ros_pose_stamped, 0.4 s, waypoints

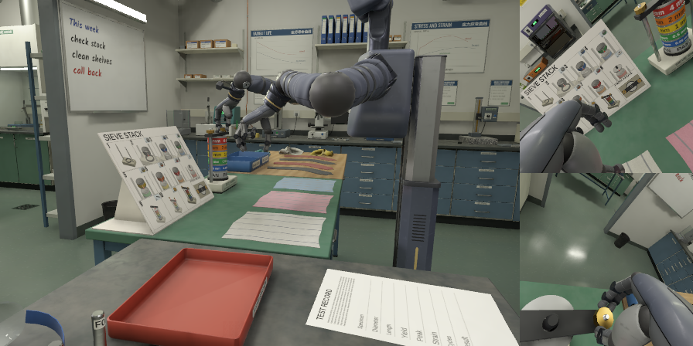R 652 -129 1070, 0 0 -100, 86 -52 0, 23, tips 12 27 124, 24 64 125, 7 67 125, -10 43 56, -22 42 51. L 409 249 1032, 0 0 -100, -100 1 0, 55, tips 15 -12 124, 24 -82 126, 6 -82 125, -10 -41 66, -22 -39 59. Base. Camera 117 1311 1150, 25 -95 -18, -97 -25 1
right_pose: {position: {x: 0.6519, y: -0.1293, z: 1.0701}, orientation: {x: 0.871, y: 0.491, z: 0.000, w: 0.003}}
right_gripper: {position: 0.0232}
right_thumb: {thumb_x: 0.0123, thumb_y: 0.0274, thumb_z: 0.1237}
right_index: {index_x: 0.0237, index_y: 0.0641, index_z: 0.1250}
right_middle: {middle_x: 0.0068, middle_y: 0.0671, middle_z: 0.1251}
right_ring: {ring_x: -0.0100, ring_y: 0.0434, ring_z: 0.0557}
right_little: {little_x: -0.0220, little_y: 0.0419, little_z: 0.0508}
left_pose: {position: {x: 0.4094, y: 0.2490, z: 1.0323}, orientation: {x: 0.705, y: -0.710, z: 0.000, w: 0.000}}
left_gripper: {position: 0.0551}
left_thumb: {thumb_x: 0.0152, thumb_y: -0.0116, thumb_z: 0.1244}
left_index: {index_x: 0.0236, index_y: -0.0817, index_z: 0.1257}
left_middle: {middle_x: 0.0064, middle_y: -0.0817, middle_z: 0.1251}
left_ring: {ring_x: -0.0098, ring_y: -0.0407, ring_z: 0.0663}
left_little: {little_x: -0.0216, little_y: -0.0394, little_z: 0.0592}
base: {forward: 0.0000, left: 0.0000, turn_left: 0.000}

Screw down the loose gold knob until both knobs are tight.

right_pose: {position: {x: 0.6513, y: -0.1305, z: 1.0709}, orientation: {x: 0.890, y: 0.457, z: -0.004, w: 0.002}}
right_gripper: {position: 0.0079}
right_thumb: {thumb_x: 0.0213, thumb_y: 0.0534, thumb_z: 0.1147}
right_index: {index_x: 0.0217, index_y: 0.0541, index_z: 0.1210}
right_middle: {middle_x: 0.0058, middle_y: 0.0531, middle_z: 0.1191}
right_ring: {ring_x: -0.0102, ring_y: 0.0437, ring_z: 0.0554}
right_little: {little_x: -0.0215, little_y: 0.0416, little_z: 0.0503}
left_pose: {position: {x: 0.4092, y: 0.2487, z: 1.0325}, orientation: {x: 0.705, y: -0.710, z: 0.000, w: 0.000}}
left_gripper: {position: 0.0553}
left_thumb: {thumb_x: 0.0158, thumb_y: -0.0119, thumb_z: 0.1244}
left_index: {index_x: 0.0235, index_y: -0.0818, index_z: 0.1257}
left_middle: {middle_x: 0.0063, middle_y: -0.0817, middle_z: 0.1251}
left_ring: {ring_x: -0.0098, ring_y: -0.0407, ring_z: 0.0659}
left_little: {little_x: -0.0213, little_y: -0.0393, little_z: 0.0589}
